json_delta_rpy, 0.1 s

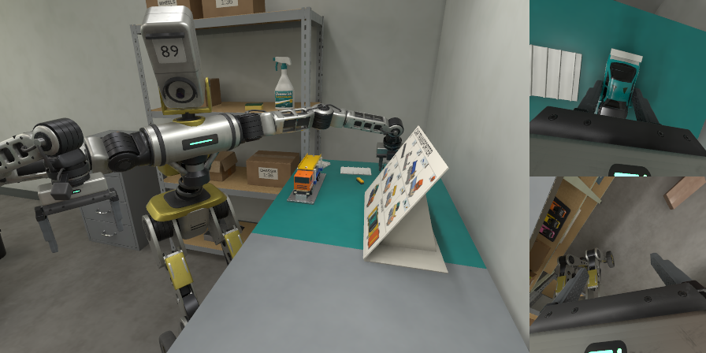R 302 -354 969, 0 0 -100, 0 -100 0, 110. L 268 783 826, -20 28 -94, 81 59 0, 53. Base. Camera 961 -358 1294, -76 53 -37, 59 81 -4

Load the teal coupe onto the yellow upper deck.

{"left": {"position": {"x": 0.0, "y": 0.0, "z": 10.4}, "grip": 0.39}}
